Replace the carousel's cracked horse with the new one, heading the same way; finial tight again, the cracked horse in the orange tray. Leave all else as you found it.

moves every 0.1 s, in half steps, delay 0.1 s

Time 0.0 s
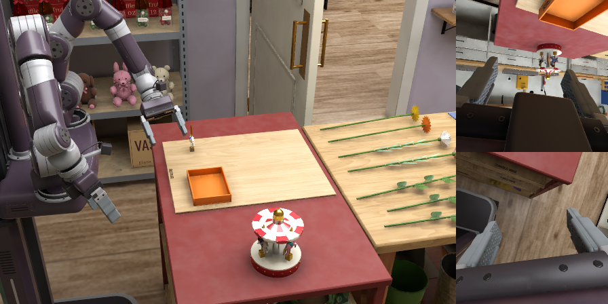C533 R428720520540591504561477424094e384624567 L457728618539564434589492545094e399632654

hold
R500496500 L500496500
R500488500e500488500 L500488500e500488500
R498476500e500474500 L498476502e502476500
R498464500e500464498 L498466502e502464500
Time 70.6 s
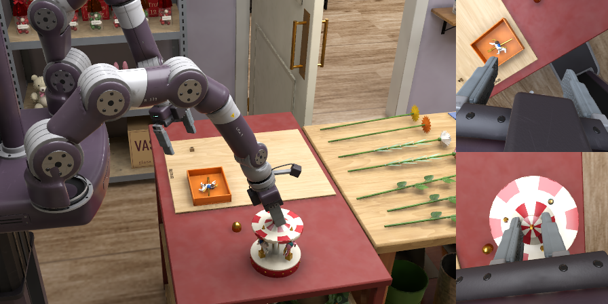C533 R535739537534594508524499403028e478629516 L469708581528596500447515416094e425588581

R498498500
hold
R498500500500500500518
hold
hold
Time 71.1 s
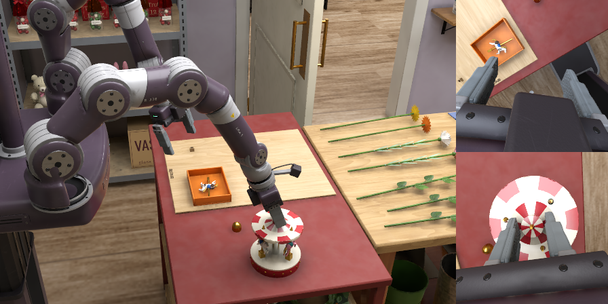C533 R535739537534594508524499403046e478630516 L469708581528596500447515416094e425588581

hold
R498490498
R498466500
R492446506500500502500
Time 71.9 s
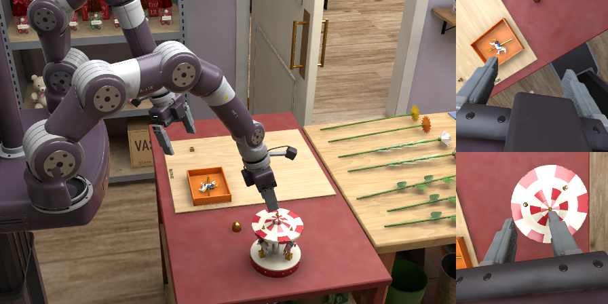C533 R528730545526596506524499403046e474622519 L469708581528596500447515416094e425588581

R432502580496498526500
R434508576496498526504
R440528568496498522500
R450550558496500518500
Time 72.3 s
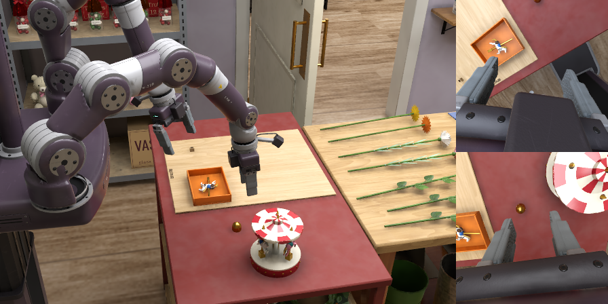C533 R515731562508600502525499403050e471625530 L469708581528596500447515416094e425588581

R466574538498500514500
R482590518
R492596502
R496592498502500500500
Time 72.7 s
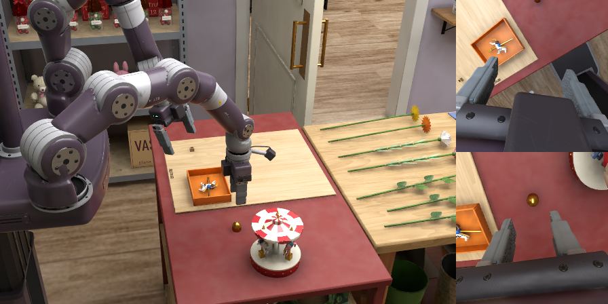C533 R509748569500600499526499403050e471640537 L469708581528596500447515416094e425588581

R498574498
R498554498
R498528498
R498508498
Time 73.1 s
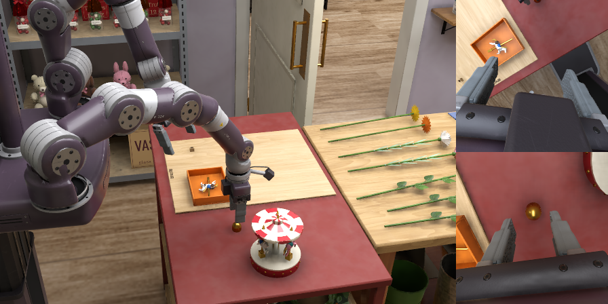C533 R509763569499600500526500403050e473654538 L469708581528596500447515416094e425588581

hold
hold
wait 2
R500498496
hold
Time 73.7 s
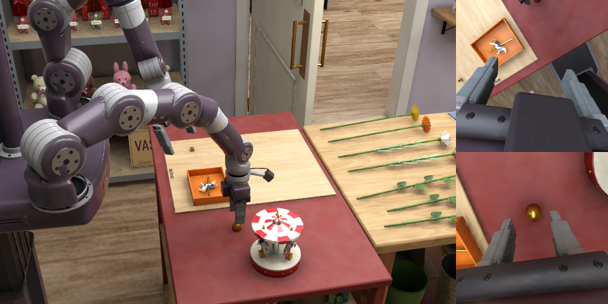C533 R509763569500600500526500403050e473655538 L469708581528596500447515416094e425588581

hold
R498500498
R496512496
R496524496
R496532496
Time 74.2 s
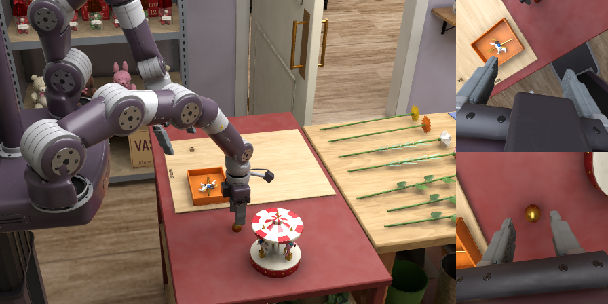C533 R509764569500600500526500403050e473656538 L469708581528596500447515416094e425588581

R496536496
R498534498
R498528498
R498516498
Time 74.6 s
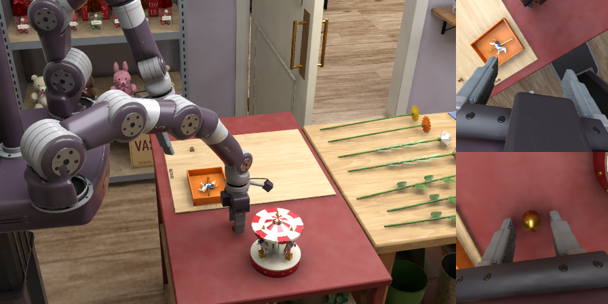C533 R509772569500600500526500403050e473664538 L469708581528596500447515416094e425588581

hold
hold
R498498498500498500460
R498498498500498500460
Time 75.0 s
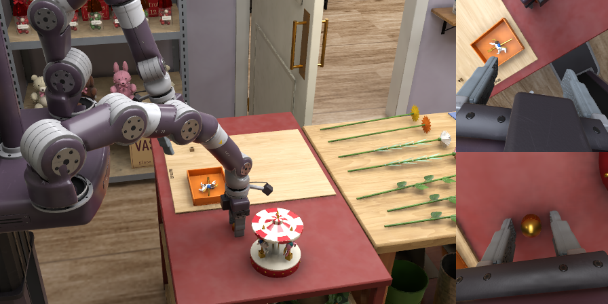C533 R509774569500600500526500403050e473666538 L469708581528596500447515416094e425588581

R498498498500500500465
hold
hold
hold
R500466500
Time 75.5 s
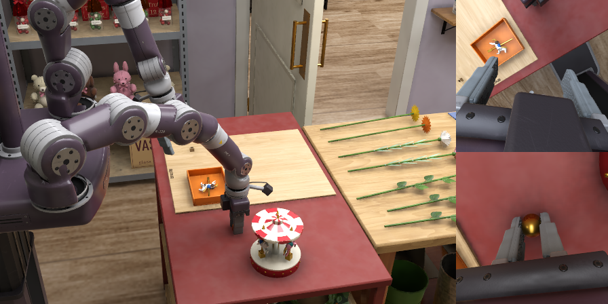C533 R509774568500600500526500404025e473666538 L469708581528596500447515416094e425588581

R500432500
R498408498
R498396498
R498392498
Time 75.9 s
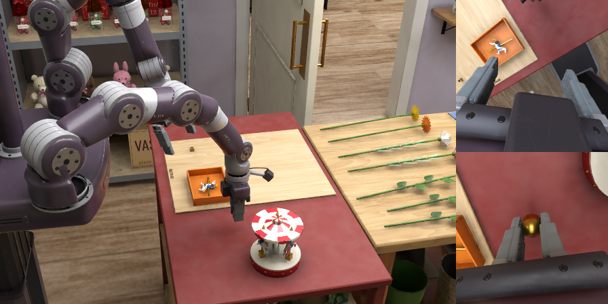C533 R509760569500600500526500403025e473654538 L469708581528596500447515416094e425588581

R500392496
R508398484498502502500
R520404470
R538428448500506500500
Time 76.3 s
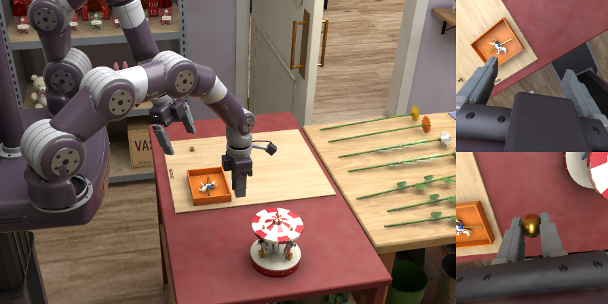C533 R510740567500600500526500403025e471634535 L469708581528596500447515416094e425588581

R554458428500508500500
R564482418500510500500
R566494414498510500500
R564498414498508500500
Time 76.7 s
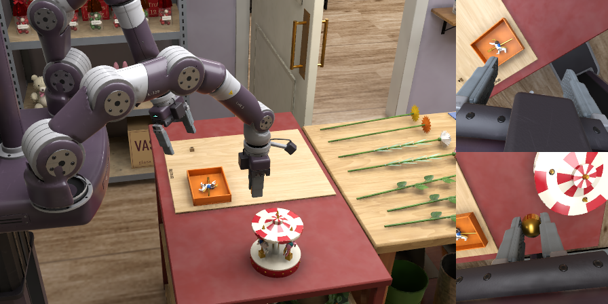C533 R522730552500600501519501402025e475628526 L469708581528596500447515416094e425588581

R560498422500508498500
R542510442500506498500
R524518466498504498500
R510512484
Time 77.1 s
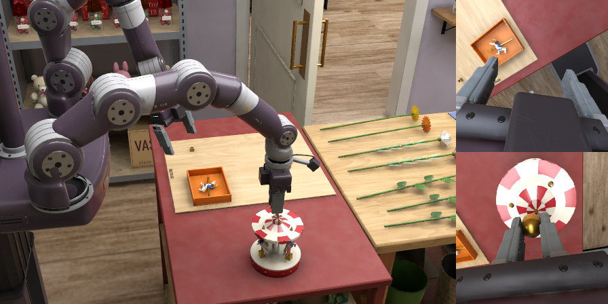C533 R533731538500600501515501401025e482631517 L469708581528596500447515416094e425588581

hold
hold
hold
hold
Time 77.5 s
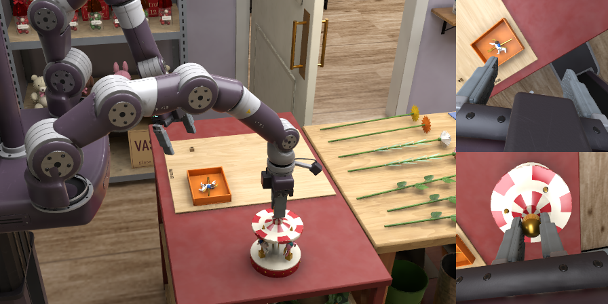C533 R534732536500600500514500401025e483633516 L469708581528596500447515416094e425588581

hold
R498502500
R496506500502496500500
R496508500
R498508500
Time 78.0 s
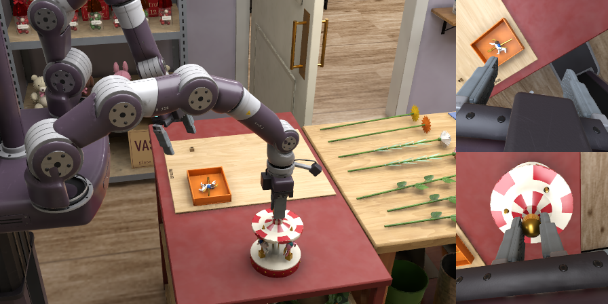C533 R534734537500600500516500401025e483634516 L469708581528596500447515416094e425588581

R498508500500498500500
R498508500
R498506498
R496502498
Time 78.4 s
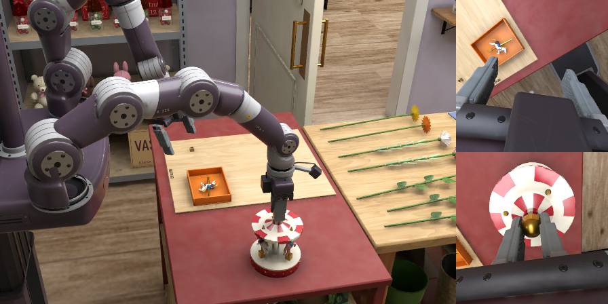C533 R534736537500600500517500401025e484635516 L469708581528596500447515416094e425588581

hold
hold
R496500498500546500500
R496500498500594500500
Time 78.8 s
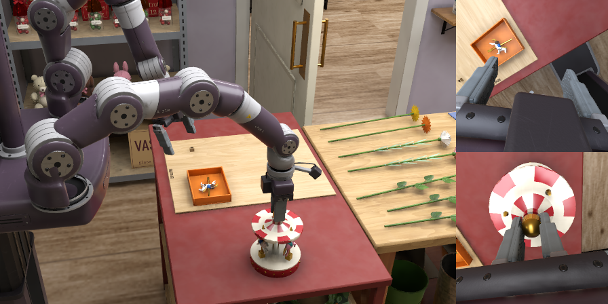C533 R534736537500600500512500401025e484636516 L469708581528596500447515416094e425588581

R496500498500610502500
R496500498502608502500
R496500498502610500500
R496500498500612500500
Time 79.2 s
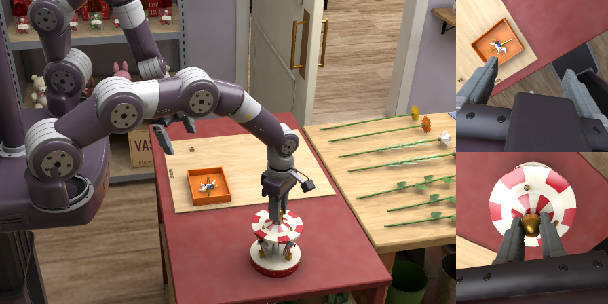C533 R534736537500600500436500423025e484636516 L469708581528596500447515416094e425588581

R496500498502610502500
R496500498502612502500
R496500498502610502500
R496500498500610502500
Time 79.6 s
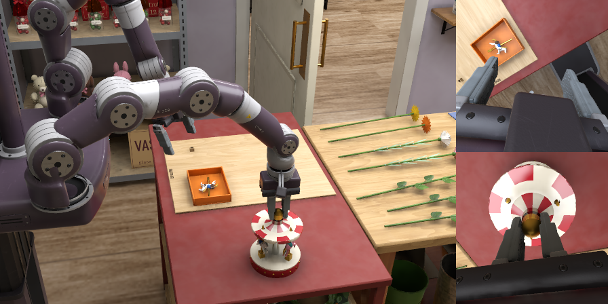C533 R535736537500600501400500496025e484635516 L469708581528596500447515416094e425588581

R496500498500612502500
R496500498500610502500
R496500498502610502500
R494500498502610502500
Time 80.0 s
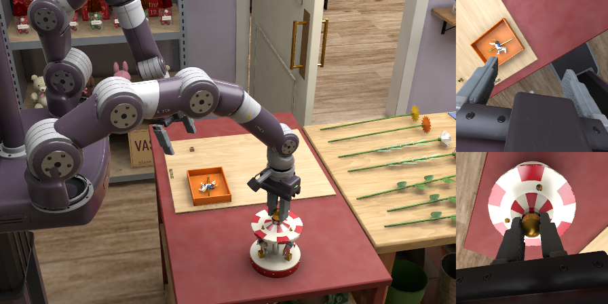C533 R535736537500600500430500572025e484636516 L469708581528596500447515416094e425588581

R494500498502610502500
R496500500502610502500
R496500500502610502500
R496500500502610502500
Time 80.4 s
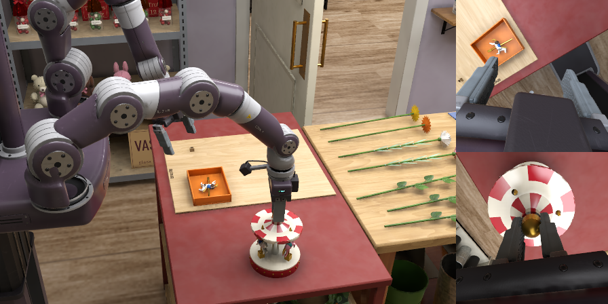C533 R535736537500600500496500600025e484636516 L469708581528596500447515416094e425588581

R496500500502610500500
R496500500502612500500
R496500500502610500500
R496500500502608502500
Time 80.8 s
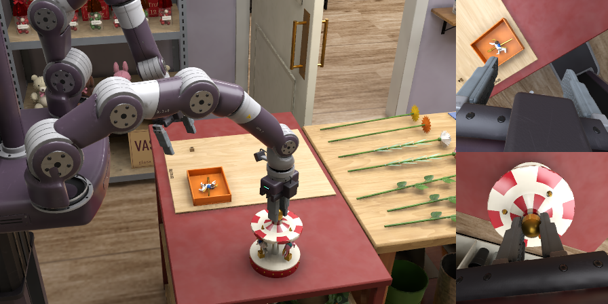C533 R534736536500600500572500569025e484636516 L469708581528596500447515416094e425588581

R496500502502610502500
R498500502502612500500
R498500502502610500500
R498500502502610500500
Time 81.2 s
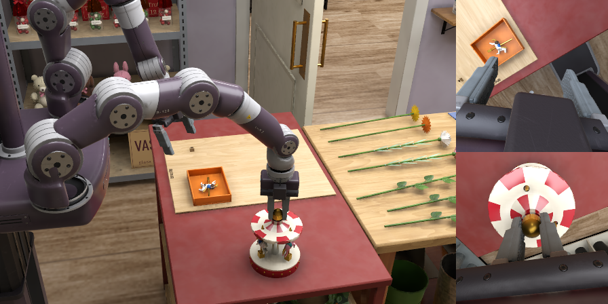C533 R534736536500600500600500494025e484636516 L469708581528596500447515416094e425588581

R498500500500610500500
R498500500500602502500
R498500500502564500500
R498500500502522500510
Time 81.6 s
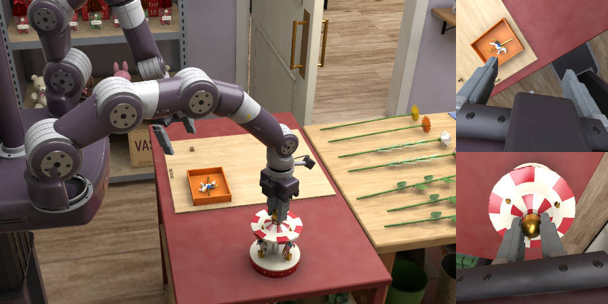C533 R534736536500600500559500420025e484636516 L469708581528596500447515416094e425588581

R498500500500504500509
hold
hold
R498496500502490500500
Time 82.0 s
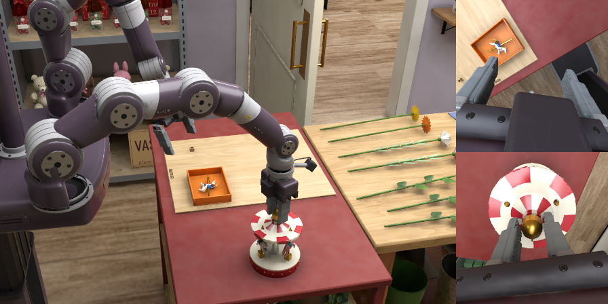C533 R534736537500600500556500417034e484636516 L469708581528596500447515416094e425588581

R498496500500450500500
R498498500500406500500
R498500500500386500500
R500498498500382498500
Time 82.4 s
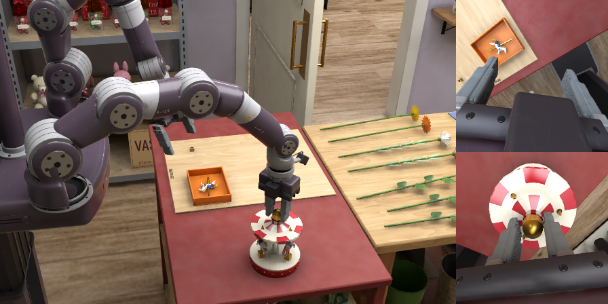C533 R534736537500600500588501452034e484636516 L469708581528596500447515416094e425588581

R500498498500380498500
R498498498500380498500
R496498500500382500500
R496498500498380500500
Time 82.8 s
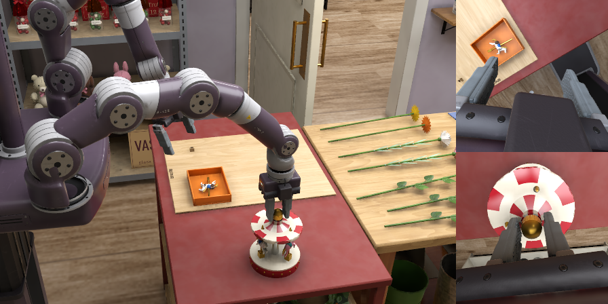C533 R534736537500600501592500539034e484636516 L469708581528596500447515416094e425588581

R498498498498382498500
R498498498500382498500
R498498500500382500500
R498498500498380500500
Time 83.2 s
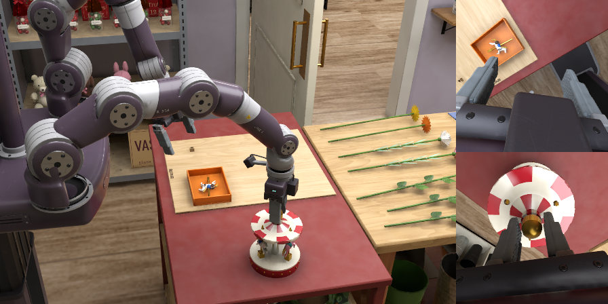C533 R534736537500600501527499596034e484636516 L469708581528596500447515416094e425588581

R498498498498380500500
R498498498500382500500
R498498500500382498500
R498498500500382498500
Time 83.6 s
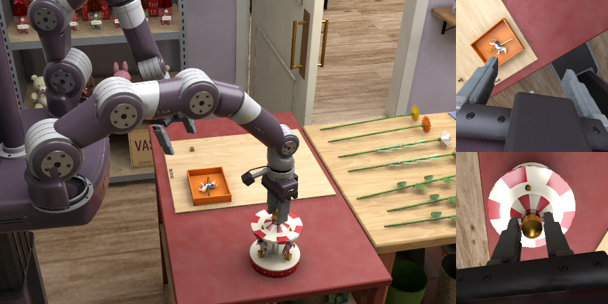C533 R534736537500600501441499581034e484636516 L469708581528596500447515416094e425588581

R498498500500382498500
R498498498498382500500
R498498498498382498500
R498498500500382498500
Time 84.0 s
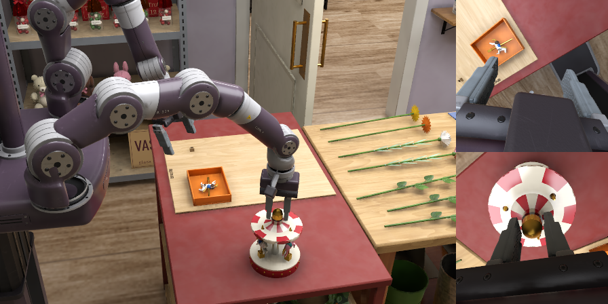C533 R534736537500600500400500504034e484636516 L469708581528596500447515416094e425588581

R498498500500382498500
R498498498498380498500
R498498498498382500500
R496498500500380500500
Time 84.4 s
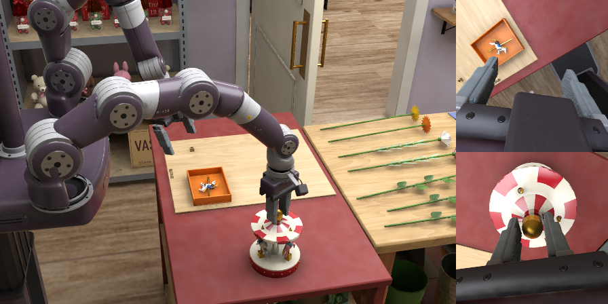C533 R534736537500600500435500424034e484636516 L469708581528596500447515416094e425588581

R498498500500382498500
R498498498500390498500
R498498498500432500500
hold
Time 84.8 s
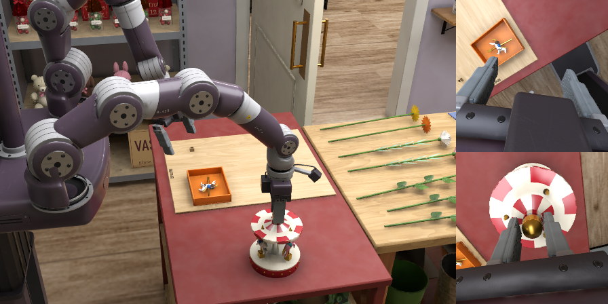C533 R534736537500600500511500401034e484636516 L469708581528596500447515416094e425588581

R498498500
hold
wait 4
R496498500
hold
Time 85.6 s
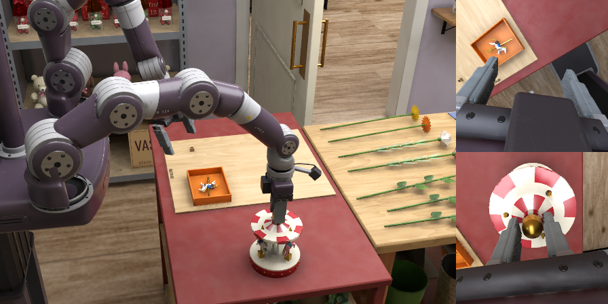C533 R534736537500600500515500401034e484636516 L469708581528596500447515416094e425588581

hold
hold
R498498498500500500466
hold
hold
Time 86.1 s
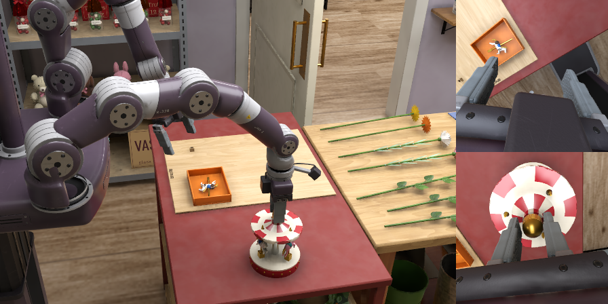C533 R534736537500600500515500401026e484636516 L469708581528596500447515416094e425588581

hold
R498498500500526500500
R498498500500574500500
R498498500500608500500
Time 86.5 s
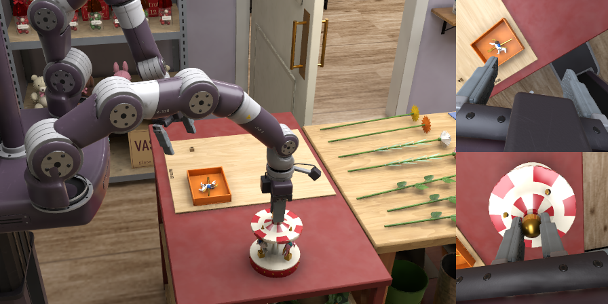C533 R534736537500600500507500400026e484636516 L469708581528596500447515416094e425588581

R498498498502618500500
R498498498502616500500
R498498498502618502500
R498498500502618502500
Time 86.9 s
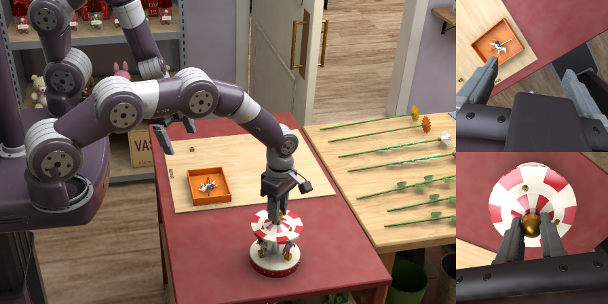C533 R534736537500600500430500428026e483636516 L469708581528596500447515416094e425588581

R496498498502620500500
R496498498500620500500
R496498498500618502500
R496498500502618502500
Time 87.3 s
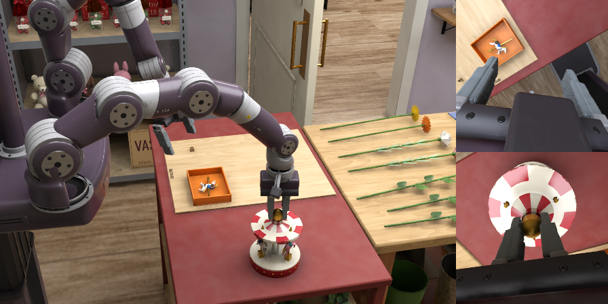C533 R534736537500600500400500500026e483636516 L469708581528596500447515416094e425588581

R498498500502618500500
R496498500502618502500
R496498500502618502500
R496498500502618500500
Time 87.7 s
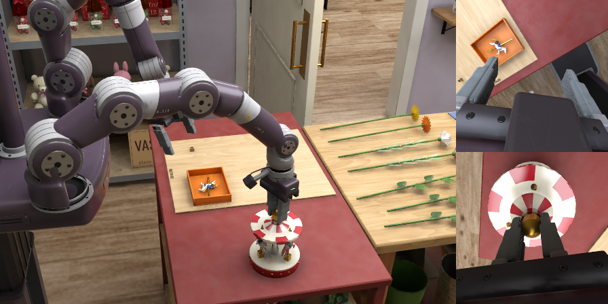C533 R534736537500600500446500584026e483636516 L469708581528596500447515416094e425588581

R496498500502618500500
R496498502502618500500
R498498502504618500500
R498498500504618500500
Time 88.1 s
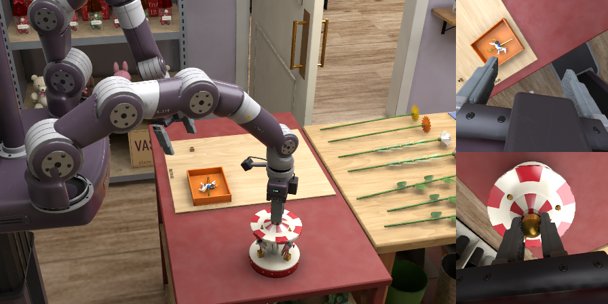C533 R534736537500600499533501595026e483636516 L469708581528596500447515416094e425588581

R498498500502618500500
R498498500502620500500
R498498500502620500500
R500498502502618500500
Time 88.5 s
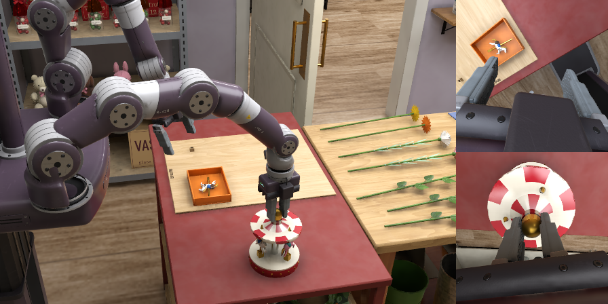C533 R534736537500600500594500533026e484636516 L469708581528596500447515416094e425588581

R500498502502618500500
R500498500502618500500
R500498500502618500500
R500498500502592500500
